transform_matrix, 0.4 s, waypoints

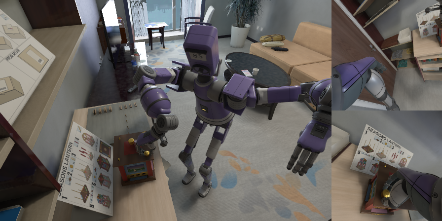R 545 -6 211, 0 1 -100, 53 -85 -1, 18, tips 13 31 124, 24 63 124, 6 64 124, -11 43 56. L 300 500 368, 0 0 -100, -100 0 0, 96, tips 15 12 123, 21 -106 124, 4 -106 125, -13 -107 122. Base. Camera 860 422 893, -57 -53 -63, -66 75 -4
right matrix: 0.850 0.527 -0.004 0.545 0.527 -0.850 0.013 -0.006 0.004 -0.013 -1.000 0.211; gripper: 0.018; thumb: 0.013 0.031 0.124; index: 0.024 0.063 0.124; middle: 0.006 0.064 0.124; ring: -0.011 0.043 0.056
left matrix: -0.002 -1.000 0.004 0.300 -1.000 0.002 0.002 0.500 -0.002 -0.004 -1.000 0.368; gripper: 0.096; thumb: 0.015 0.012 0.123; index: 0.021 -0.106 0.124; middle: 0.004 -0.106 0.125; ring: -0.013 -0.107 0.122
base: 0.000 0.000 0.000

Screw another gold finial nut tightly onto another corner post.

right matrix: 0.993 0.122 -0.005 0.546 0.122 -0.992 0.014 -0.005 -0.004 -0.015 -1.000 0.210; gripper: 0.003; thumb: 0.019 0.050 0.117; index: 0.022 0.054 0.122; middle: 0.006 0.056 0.121; ring: -0.011 0.043 0.055
left matrix: -0.002 -1.000 0.004 0.300 -1.000 0.002 0.001 0.500 -0.001 -0.004 -1.000 0.368
